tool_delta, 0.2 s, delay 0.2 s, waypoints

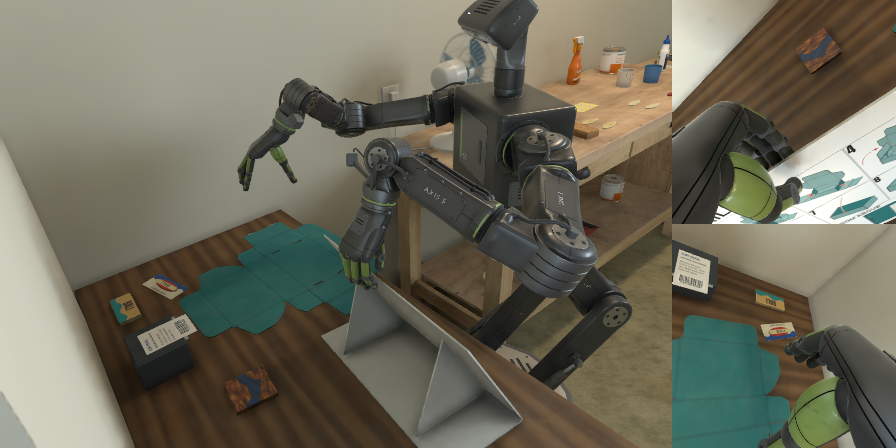R -210 471 1071, 0 100 0, -99 0 -12, 96, tips 15 -12 123, 21 106 124, 4 106 125, -13 107 122, -28 104 102. L 18 516 731, 27 95 17, 81 -32 49, 17, tips 15 -33 122, 21 -65 124, 4 -65 124, -12 -68 122, -28 -70 109. Base. Camera 778, -5 49 87, 100 10 0

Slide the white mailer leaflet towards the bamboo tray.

R500499501500500500500t500500500 L500502507500500500509t499507502i500497501m500497501r500500500l500500500 B501500500
